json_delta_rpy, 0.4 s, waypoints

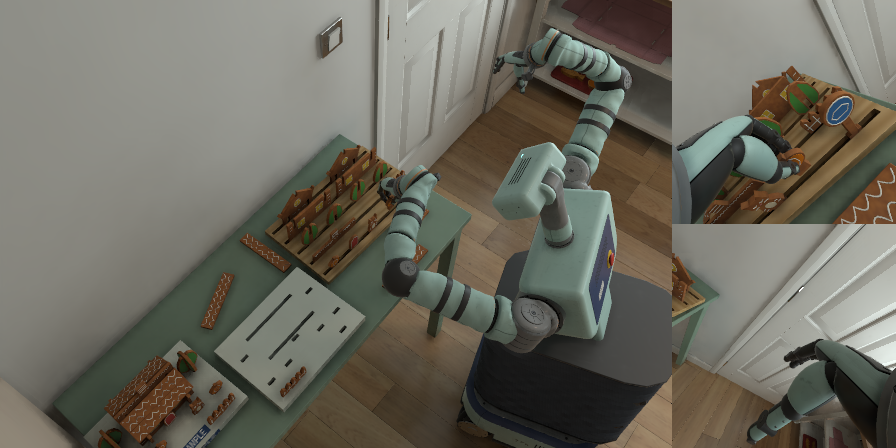R 379 -412 294, 0 0 -100, 87 -50 0, 81, tips 13 -10 103, 18 89 104, 3 90 105. L 583 -65 75, 0 0 -100, -95 32 0, 4, tips 13 -32 105, 18 -48 106, 3 -48 105. Base. Camera 223 1004 1647, 25 -50 -83, -92 -40 -4

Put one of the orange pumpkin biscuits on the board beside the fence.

{"right": {"position": {"x": -0.2, "y": 0.1, "z": 0.2}}, "left": {"position": {"x": 8.9, "y": 66.8, "z": 49.7}, "rotation": {"roll": 0.2, "pitch": -1.9, "yaw": 0.5}, "grip": 0.00, "thumb": {"thumb_x": 0.6, "thumb_y": -10.1, "thumb_z": -3.2}, "index": {"index_x": -0.5, "index_y": 5.9, "index_z": -1.9}, "middle": {"middle_x": 0.2, "middle_y": 4.3, "middle_z": -1.9}}, "base": {"forward": 0.0, "left": -0.1, "turn_left": 0.0}}
